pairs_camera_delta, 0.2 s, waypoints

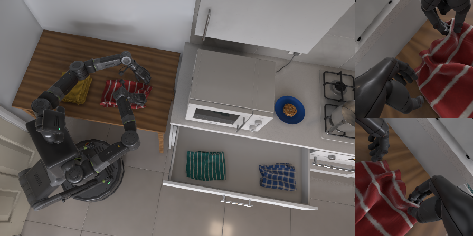R -251 -108 1735, -5 34 94, 98 -18 12, 0, tips 13 38 125, 24 51 125, 5 55 126, -10 43 56, -22 42 51. L -245 -257 1800, -2 35 94, -88 -45 15, 38, tips 15 -21 124, 21 -73 125, 4 -74 125, -13 -74 121, -28 -76 109. Base. Camera 2441, 5 -34 -94

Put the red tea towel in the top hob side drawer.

R: position x=+0 y=+0 z=+0 rotation rx=+0.0 ry=-0.1 rz=-0.2 grip=-1 thumb thumb_x=+7 thumb_y=+39 thumb_z=-21 index index_x=-6 index_y=-17 index_z=-9 middle middle_x=+0 middle_y=-20 middle_z=-12 ring ring_x=+0 ring_y=+0 ring_z=+0 little little_x=+0 little_y=+0 little_z=+0 | L: position x=+1 y=+1 z=-1 rotation rx=-0.2 ry=+0.0 rz=-0.5 grip=+1 thumb thumb_x=+0 thumb_y=+0 thumb_z=+0 index index_x=+0 index_y=+0 index_z=+0 middle middle_x=+0 middle_y=+0 middle_z=+0 ring ring_x=+0 ring_y=+1 ring_z=+0 little little_x=+0 little_y=+0 little_z=+0 | base forward=+0 left=+0 turn_left=+0.0
